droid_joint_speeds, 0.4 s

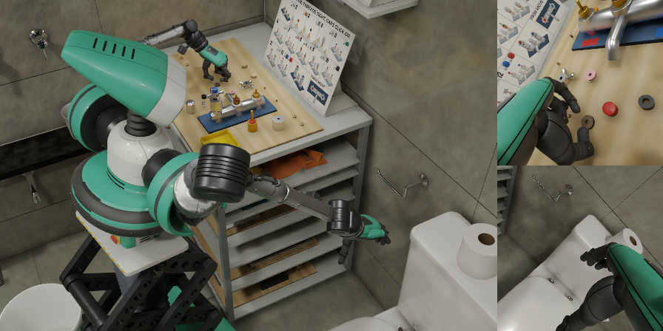R joints 25 147 -51 128 -5 13 127, 362 -468 933, 0 0 -100, 100 0 0, 96, tips 15 -12 123, 21 106 124, 4 106 125, -13 107 122, -28 104 102. L joints 96 56 -93 45 129 -71 -76, 606 447 864, 0 0 -100, -56 83 0, 13, tips 17 -27 106, 18 -65 108, 7 -45 62, -10 -43 56, -22 -42 51. Torso joints 200. Base. Camera -407 -1041 2045, 45 59 -67, 77 -63 -4

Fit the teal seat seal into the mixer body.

[0.00, 0.00, 0.00, 0.00, 0.00, 0.00, 0.00, 0.00, 0.000, 0.000, 0.000, 0.000, 0.000, 0.000, 0.000, 0.000, 0.000, 0.000, 0.000, 0.000, 0.000, 0.000, 0.000, 0.18, 0.13, -0.14, 0.21, -0.13, 0.32, 0.62, 0.80, -0.001, 0.003, 0.000, -0.001, -0.006, -0.003, 0.000, 0.002, 0.020, 0.000, 0.005, 0.015, 0.001, 0.004, 0.012, 0.000, 0.000, 0.000, 0.000]
